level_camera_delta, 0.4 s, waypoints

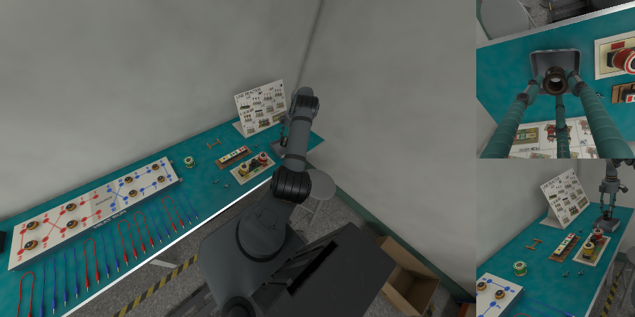R 303 728 719, 0 100 0, -42 0 -91, 55. Camera 828, 0 79 61, 100 0 0

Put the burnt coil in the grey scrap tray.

R498516500500500499491
